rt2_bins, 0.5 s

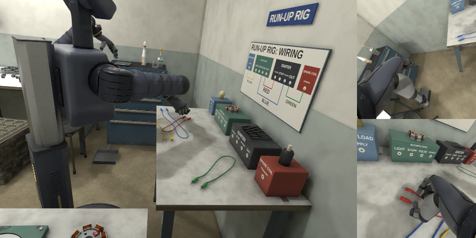R 628 3 35, 36 3 -93, 29 -95 9, 11, tips 17 28 107, 18 65 107, 6 44 75, -9 40 66, -21 39 60. L 365 489 318, 0 0 -100, -100 0 0, 96, tips 15 12 123, 21 -106 124, 4 -106 125, -13 -107 122, -28 -104 102. Base. Camera -234 -835 494, 65 66 -38, 74 -67 11

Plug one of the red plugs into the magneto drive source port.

0 143 133 104 126 128 123 225 128 128 128 128 128 128 128 128 128 128 128 128 128 128 128 128 128 128 128 128 128 0 128 128 128 128 128 128 128 128 128 128 128 128 128 128 128 128 128 128
